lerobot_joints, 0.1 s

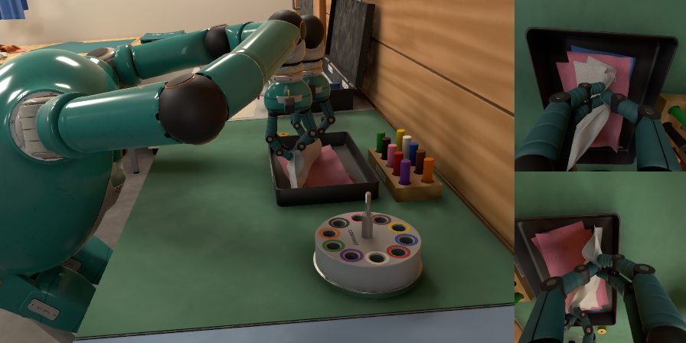R joints 121 71 -66 102 103 -100 -115, 521 -193 87, 0 1 -100, -100 8 0, 0, tips 0 -11 143, 12 4 142, -12 0 146. L joints 131 27 -74 57 -85 97 56, 596 -48 61, 1 1 -100, 100 -7 1, 0, tips 0 10 142, 12 -1 143, -12 -1 146. Torso joints 298. Base. Camera 381 -1054 433, 8 91 -40, 99 -11 -7
{"right_j1.pos": 120.9, "right_j2.pos": 71.2, "right_j3.pos": -65.7, "right_j4.pos": 101.9, "right_j5.pos": 102.7, "right_j6.pos": -100.5, "right_j7.pos": -115.2, "right_grip.pos": 0, "right_thumb_x.pos": 0.0, "right_thumb_y.pos": -10.7, "right_thumb_z.pos": 142.6, "right_index_x.pos": 11.5, "right_index_y.pos": 3.7, "right_index_z.pos": 141.9, "right_middle_x.pos": -11.5, "right_middle_y.pos": -0.2, "right_middle_z.pos": 145.7, "left_j1.pos": 131.0, "left_j2.pos": 26.5, "left_j3.pos": -73.6, "left_j4.pos": 57.4, "left_j5.pos": -85.0, "left_j6.pos": 97.3, "left_j7.pos": 55.8, "left_grip.pos": 0, "left_thumb_x.pos": 0.0, "left_thumb_y.pos": 10.1, "left_thumb_z.pos": 141.8, "left_index_x.pos": 11.5, "left_index_y.pos": -1.2, "left_index_z.pos": 143.4, "left_middle_x.pos": -11.5, "left_middle_y.pos": -1.0, "left_middle_z.pos": 145.9, "t1.pos": 297.8, "forward.pos": 0.0, "left.pos": 0.0, "turn_left.pos": 0.0}

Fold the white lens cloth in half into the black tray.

{"right_j1.pos": 120.5, "right_j2.pos": 70.9, "right_j3.pos": -65.9, "right_j4.pos": 101.3, "right_j5.pos": 102.3, "right_j6.pos": -100.2, "right_j7.pos": -115.7, "right_grip.pos": 0, "right_thumb_x.pos": 0.0, "right_thumb_y.pos": 10.6, "right_thumb_z.pos": 130.6, "right_index_x.pos": 11.5, "right_index_y.pos": -6.2, "right_index_z.pos": 136.8, "right_middle_x.pos": -11.5, "right_middle_y.pos": -22.7, "right_middle_z.pos": 132.5, "left_j1.pos": 130.9, "left_j2.pos": 26.3, "left_j3.pos": -73.7, "left_j4.pos": 56.7, "left_j5.pos": -85.1, "left_j6.pos": 97.3, "left_j7.pos": 55.3, "left_grip.pos": 0, "left_thumb_x.pos": 0.0, "left_thumb_y.pos": -10.1, "left_thumb_z.pos": 130.5, "left_index_x.pos": 11.5, "left_index_y.pos": 13.2, "left_index_z.pos": 135.0, "left_middle_x.pos": -11.5, "left_middle_y.pos": 21.0, "left_middle_z.pos": 132.9, "t1.pos": 297.8, "forward.pos": 0.0, "left.pos": 0.0, "turn_left.pos": 0.0}
